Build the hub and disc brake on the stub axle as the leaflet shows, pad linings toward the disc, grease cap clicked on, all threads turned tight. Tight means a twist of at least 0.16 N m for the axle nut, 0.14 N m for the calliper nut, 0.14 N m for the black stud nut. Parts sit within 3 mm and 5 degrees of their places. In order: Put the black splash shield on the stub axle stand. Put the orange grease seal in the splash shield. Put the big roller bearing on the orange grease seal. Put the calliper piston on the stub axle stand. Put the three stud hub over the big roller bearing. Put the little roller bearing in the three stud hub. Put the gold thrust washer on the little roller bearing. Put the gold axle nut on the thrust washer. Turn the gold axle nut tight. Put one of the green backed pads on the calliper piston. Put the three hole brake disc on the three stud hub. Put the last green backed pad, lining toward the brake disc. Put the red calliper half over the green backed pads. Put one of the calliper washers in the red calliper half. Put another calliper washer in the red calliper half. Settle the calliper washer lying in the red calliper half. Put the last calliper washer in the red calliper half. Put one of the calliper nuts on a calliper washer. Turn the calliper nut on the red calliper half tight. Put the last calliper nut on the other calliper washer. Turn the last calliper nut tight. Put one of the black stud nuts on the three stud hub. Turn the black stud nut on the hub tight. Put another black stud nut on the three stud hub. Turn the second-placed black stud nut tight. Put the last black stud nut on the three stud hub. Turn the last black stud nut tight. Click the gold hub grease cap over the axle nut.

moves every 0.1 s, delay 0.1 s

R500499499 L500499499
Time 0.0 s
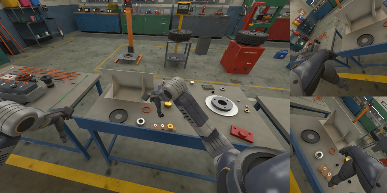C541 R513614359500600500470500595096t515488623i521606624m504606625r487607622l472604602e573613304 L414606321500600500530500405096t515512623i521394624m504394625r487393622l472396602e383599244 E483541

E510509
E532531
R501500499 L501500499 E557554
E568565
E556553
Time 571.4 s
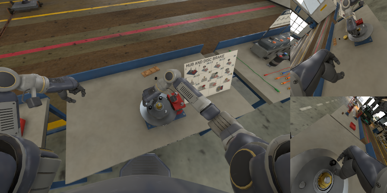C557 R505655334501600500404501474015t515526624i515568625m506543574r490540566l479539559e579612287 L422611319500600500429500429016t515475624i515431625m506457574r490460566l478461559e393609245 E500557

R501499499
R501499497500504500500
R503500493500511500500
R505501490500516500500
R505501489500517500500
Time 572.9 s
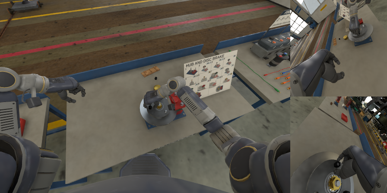C557 R506655330501600501400501499012t515528624i515566625m506543574r490540566l479539559e580619275 L422611319500600500429500429016t515475624i515431625m506457574r490460566l478461559e393609245 E500557

Rt500504500i500495500
Rt500504500i500495500
Rt500504500i499500500
Rt501509498i501490497m500500499r500500499
Rt503527488i505472487m500500497r500500497l500501498
Rt506541476i509458474l501500497
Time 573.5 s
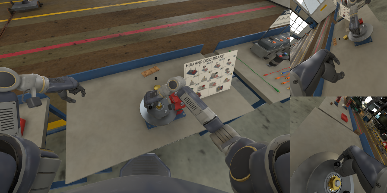C557 R506655330501600501400501499005t515533624i515563626m506543574r490540566l479539559e580619275 L422611319500600500429500429016t515475624i515431625m506457574r490460566l478461559e393609245 E500557

Rt507544472i510455470m500500497r500500497l501500497
Rt507544473m500500497r500500497l501500498
Rm500500497r500500497l500500498
R500499499t507542474m500500497r500500497l500500498
Ri510454470m500500497r500500497l500500498
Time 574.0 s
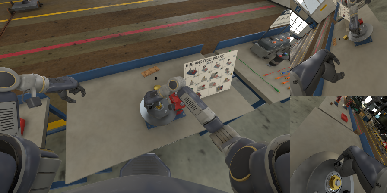C557 R507655330501600501400501499002t515536623i516562625m506543569r490540561l479539555e580619275 L422611319500600500429500429016t515475624i515431625m506457574r490460566l478461559e392609245 E500557

hold
Rm500500497r500501498l500501498
R500499499500506500500
R500499499500516500500
R500499499500523500500m500501498r499501498l500501499
R500499499500526500500
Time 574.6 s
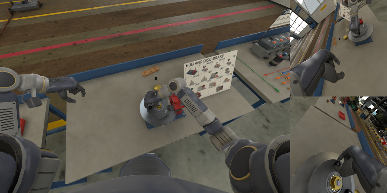C557 R507655330500600500401500510002t515536623i516563625m506544565r491541558l479540552e579621272 L422611319500600500429500429016t515475624i515431625m506457574r490460566l478461559e392609245 E500557

R500499499500526500500e490511476
R500499500501526500500m500501499r500502499l500501499
R501499500501526500500
R501499500500526500500
R501499500500520499500
